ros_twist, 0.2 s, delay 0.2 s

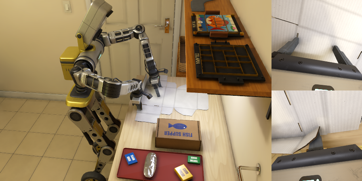R 366 -124 25, 2 20 -98, -9 -97 -21, 0. L 490 82 17, 27 -1 -96, -3 -100 0, 110. Base. Camera 541 -1401 1060, -12 81 -57, 99 12 -4

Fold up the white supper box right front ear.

right_twist: {linear: {x: 0.055, y: 0.147, z: 0.001}, angular: {x: 0.29, y: -0.02, z: 0.00}}
right_gripper: {position: 0.000}
left_twist: {linear: {x: 0.000, y: 0.000, z: 0.000}, angular: {x: 0.00, y: 0.00, z: 0.00}}
left_gripper: {position: 0.110}
cmd_vel: {linear: {x: 0.000, y: 0.000}, angular: {z: 0.00}}
